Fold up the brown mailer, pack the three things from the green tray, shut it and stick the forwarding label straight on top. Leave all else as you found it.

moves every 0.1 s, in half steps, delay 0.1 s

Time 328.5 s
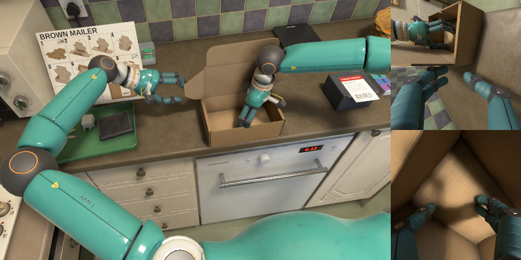C552 R533658388490599505446499416074t500454646i512545647m488545647e607586357 L481634386578559521443581485026t500522646i512479647m488479647e413600304

L559508454498490500500
L571500482498488504500
Rt500501500 L575496512496486508500
L568494536495484510500
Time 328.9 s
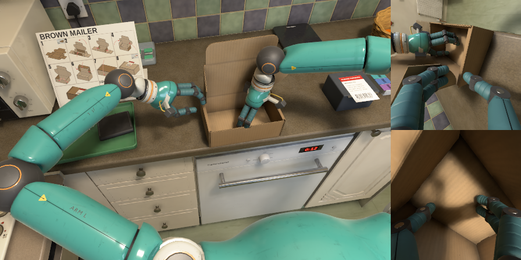C552 R533658388489599505446499416074t500454646i512544647m488545647e607586357 L495634381574561528442579479025t500522646i512480646m488479646e413597302

Ri500504502 L555496551495482510500e545460551
Ri500504501 L542500560497484510500
L526502561498488506500m500497501
L513506547498492502500m500496501
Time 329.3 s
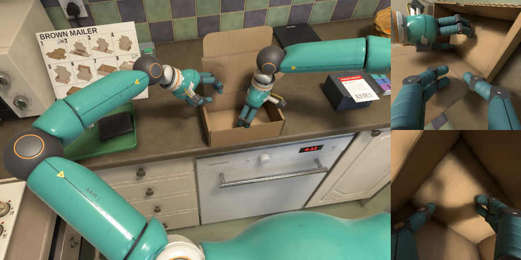C552 R533658388489599505446498416074t500454646i512545647m488545647e607586357 L505633393566567533440574470024t500522646i512479647m488481646e423590313

Ri500504501 L503504524500496500500
Lm500495502
Lm500494502
Lm500493502
L498502506
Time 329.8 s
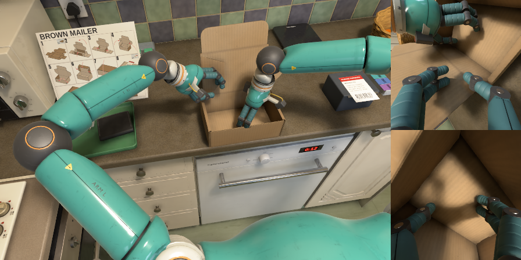C552 R533658388489599505445499416074t500454645i512545646m488545647e607585357 L505634395566567535441574469024t500522646i512479647m488482646e424590314

Lm500492502
hold
Lm500492503
Ri500505502 L493502482500504500500t500508500i500492500m500482502
L483500443500510498500t500517500i500483500m500472501
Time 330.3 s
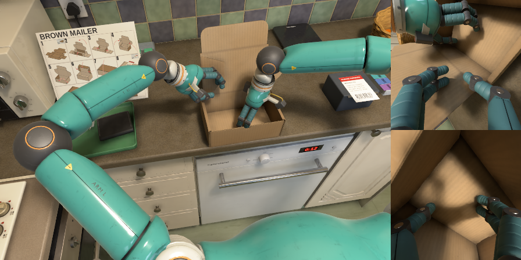C552 R533658388489599505445499416074t500454645i512545646m488545647e607585357 L505634395566567534441574469026t500522646i512479647m488479647e423590313

L482498425500516504500t500523500i500477500m500465497
L486496435501520514500m500471496
R502510500498504500500 L495498450499522522500m500480496
R502474500494508506500 L500500460498524526500t500509500m500492498
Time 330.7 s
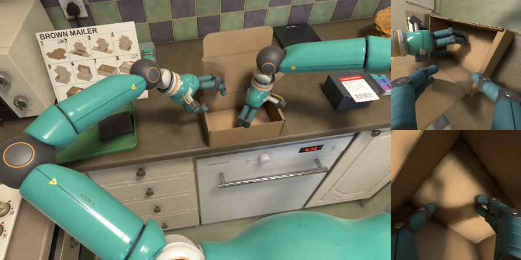C552 R533658388489599505445498416074t500454646i512545647m488545647e607586357 L502633380565571527433570477074t500541646i512457647m488443645e418590306

R502458498494508508500 L500498472499520522500t500504500i500499500m500509501
R502470498i500498499 Lt500501500m500515503
Rt500499500i500496499 Lt500499500m500514502
R498500500i500496499 L498502500
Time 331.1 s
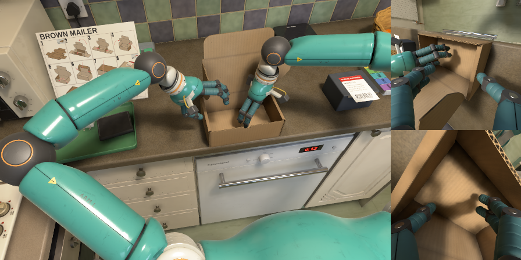C552 R534652388486599502442493419075t500455646i512548648m488545647e610584356 L502633375558579520422561485078t500547646i512455647m488449646e420588306

Ri500498499
hold
hold
L502500498
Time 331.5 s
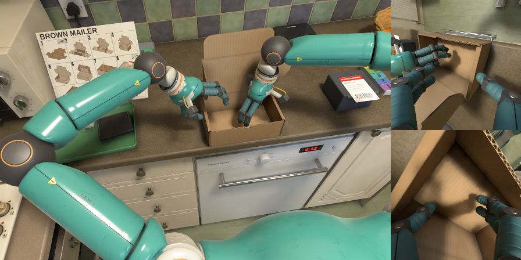C552 R534652388486599502442494419074t500454646i512545647m488545647e610584356 L502633375558579520422561485075t500546646i512455647m488454646e420588306

hold
hold
hold
R502470500493510510500t500507500i500492500m500492500e514490491 L501500484499510512500
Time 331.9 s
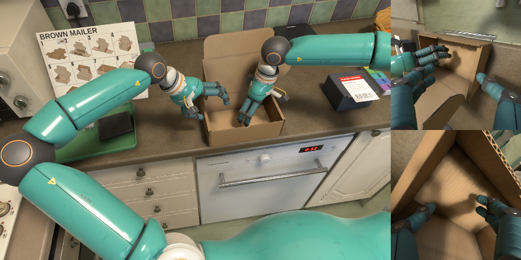C552 R534652388486599502442494419074t500454646i512545647m488545647e610584356 L502633375558579520423561485074t500546646i512455647m488454646e420588306

R504438498485520519500t500511500i500488500m500488500 L504498472500520526500
R508428498483524523500t500511500i500488500m500488500 L515496475500524530500
R512434499481524523500t500511500i500488500m500488500 L523498485500524528500e542466528
R528452506481522523500t500512500i500488500m500488500 L532500496500524528500
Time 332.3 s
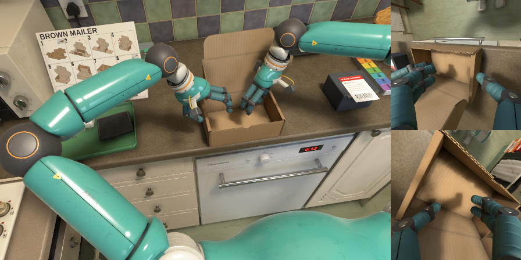C552 R535638387469595494432474431050t500466646i512532647m488532647e617582353 L504632369544589512410544499074t500546646i512455647m488454646e426582310

R547470509481522523500i500493500m500493500 L538500504500524530500
R563486514481522523500t500509498i500493499m500493499 L543500507500524530500
R571496516481522523500t500504500i500497500m500496500 L543500507500522528500
R575500518481522523500t500508498i500494499m500494499 L541502508500522528500
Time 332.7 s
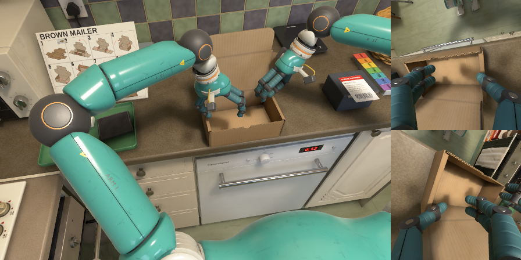C552 R547633390451587488428453448029t500477645i512523646m488523646e633587349 L513632370524597505404523516074t500546646i512455647m488454646e441576320

R575498518481524523500t500518494i500486496m500486496 L541502508500524528500
R575498520481524523500t500504499i500497499m500497499 L539508510502522526500
R573500520483522523500t500494502i500503501m500503501 L531518516501518522500
R566500528483522523500 L518542529501512516500
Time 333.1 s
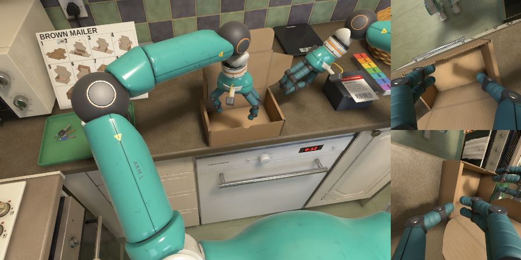C552 R564633394434574487431434469016t500484644i512517645m488517645e648595343 L520634373506600503405504532074t500546646i512455647m488454646e457573327

R557500541481522523500 L504568538500506508500
R545502553481522523500 L496588536
R536504558483522521500 L494592530500502500500
R520502537491512513500 L497576518e505528520
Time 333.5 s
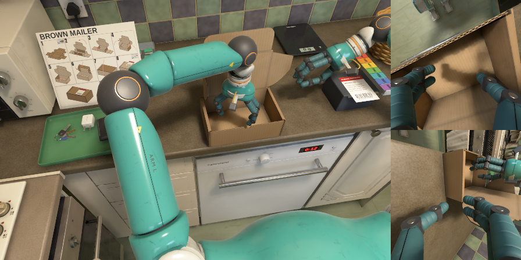C552 R574632405421560491441420490026t500478645i512521646m488521646e652601342 L521652380502600503406501535074t500546646i512455647m488454646e460581335

R507500512496504504500e496498502 L498558506
L500538500
L498526500
L498524500t500501500i500501500m500502500
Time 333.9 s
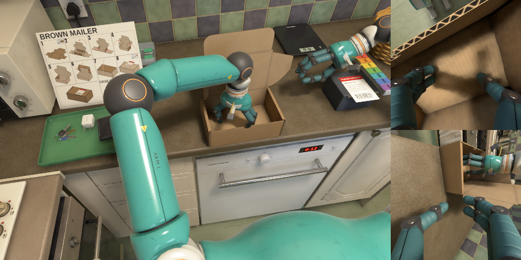C552 R575632406419558491442419492026t500478645i512521646m488521646e651600342 L521659381503600503406501535075t500547645i512455646m488454646e461583336

R500504504500500500500 Lt500493500i500507500m500508500
Lt500485499i500513500m500514499
L496524500t500483499
Lt500487500i500508501m500506500
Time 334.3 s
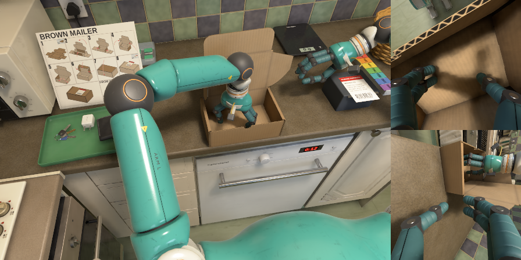C552 R575632406419558491442419492026t500478645i512521646m488521646e651600342 L521659381502600503406501535065t500543645i512456645m488465646e461583337

Lt500494500i500506501m500498501
R498500504 Lt500498500i500504501m500494501
Lt500501500i500502501m500494500
Lt500502501m500493501
Lt500503501i500501501m500493501
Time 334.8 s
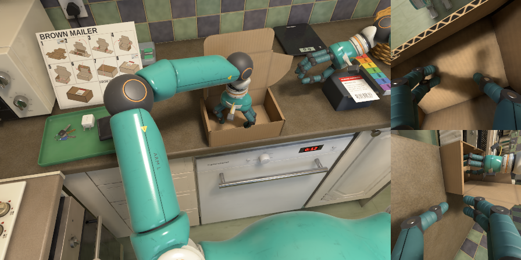C552 R575632406419558491442419492026t500478645i512521646m488521646e651600343 L521659381503600503406501535064t500541644i512457645m488462646e461583337

R500502504 Li500500501
Lt500504501
R494502528 Lm500494501
R484502573
R465502582 Li500499501
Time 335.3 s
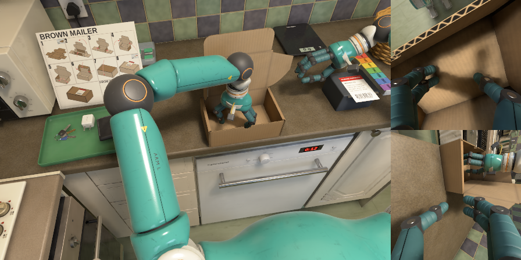C552 R574632410419558491442419492026t500478645i512521646m488521646e645602348 L521659381502600504406501535064t500541645i512457645m488461646e461583337

R441502558
R445502513
R472500470500504500500
R499500442 Lt500505501i500499501
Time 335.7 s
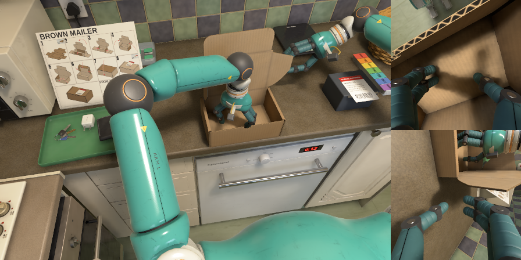C552 R564632418419558491442419492026t500478645i512521646m488521646e639602353 L521659381503600503406501535064t500540645i512457646m488461646e461583336

R512504429500504500500
R504508426500506500500
R488510429500506500500e547484449 Lm500495500
R466506440500508500500e526484466
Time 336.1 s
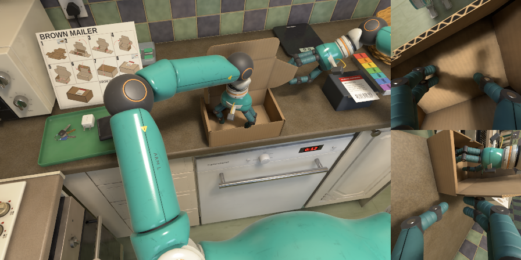C552 R564633403419558495442419495026t500478645i512521646m488521646e652599341 L521659381502600503406501535065t500541645i512457646m488461646e461583337

R443500455500512496500
R429496478500514492500i500501501
R420494503499516488500
R425496522497518486500i500502501
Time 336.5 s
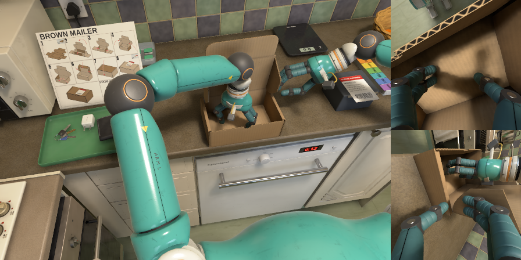C552 R552633395421562503438421500025t500478645i512521646m488519646e649594341 L521659381502600503406501535067t500542645i512458645m488458646e461583337

R436500536497516490500m500504502
R456502543500512496500m500505502
R474506540500508498500m500506502
R486506531
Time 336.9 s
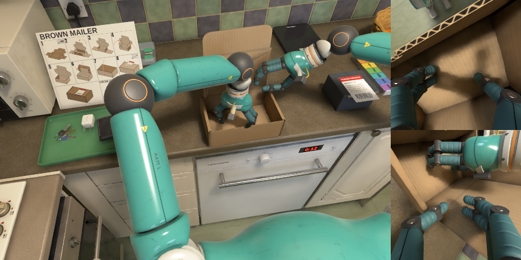C552 R540633402426566510434425508025t500478645i512522647m488518646e639590347 L521659381502600503406501535067t500542645i512458645m488457646e461583337

Rm500506502
Rm500507502
Rm500508502
hold
Rm500509502
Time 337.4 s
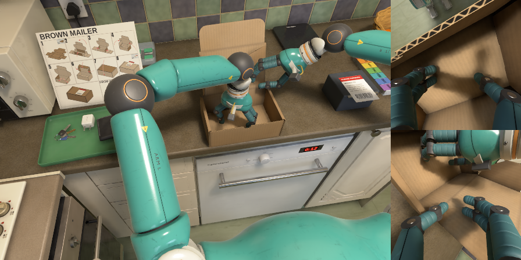C552 R539633404426566511434425509026t500478645i512522647m488520646e638590348 L521659381502600504406501535067t500542645i512458645m488457646e461583337

hold
Rm500509503
Rm500509503
R509502487500498502500m500509503 Lt500504500i500497501m500497500
R531500454500492502500m500509502 Lt500508500i500493501m500494500
R544498427500488504500 Lt500512500i500489501m500490500
R547496415500484508500m500502500 Lt500514501i500488502m500490501
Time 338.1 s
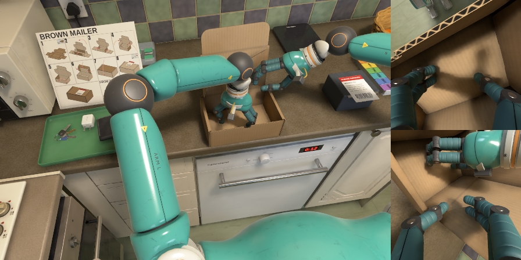C552 R544633397425565509435424506030t500478645i512522647m488527648e646591342 L521659381502600503406501535068t500542645i512457645m488455646e461583337

R549494421501482512500m500499500 Lt500515500i500486501m500491500
R556490437499482512500m500495499 Lt500513500i500484501m500493500
R570482456497482512500m500494499 L498506498498498502500t500511500i500482501m500497500
R583474477499480512500m500495499 L500472496498494502500t500508500i500481501m500501500
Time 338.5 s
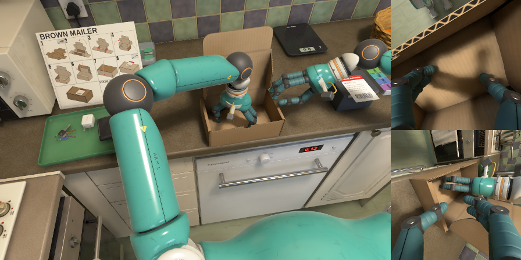C552 R555631381419559499441419498029t500478645i512522647m488526648e660597330 L520659382503600503406502535089t500556645i512455646m488444647e461584337

R591470489499480514500m500497499 L504446494500486502500t500500501i500484499m500502500
R593468488499482514500 L504438492500474502500t500496500i500500499
R574476490499486510500 L501446488498466502500t500495500i500507500
R534490496 L501452488498464502500
